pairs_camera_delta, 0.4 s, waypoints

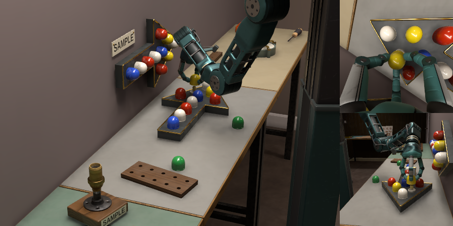R 99 -140 2255, 10 78 62, -34 61 -72, 34, tips 0 -24 151, 23 13 152, -21 12 151. Base. Camera 887, 0 -91 -41

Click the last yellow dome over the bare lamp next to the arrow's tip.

position x=-2 y=+4 z=+6 rotation rx=+0.6 ry=+0.4 rz=+0.2 grip=-15 thumb thumb_x=+0 thumb_y=+30 thumb_z=-17 index index_x=-39 index_y=-22 index_z=-29 middle middle_x=+38 middle_y=-20 middle_z=-27 | base forward=+0 left=+0 turn_left=+0.0
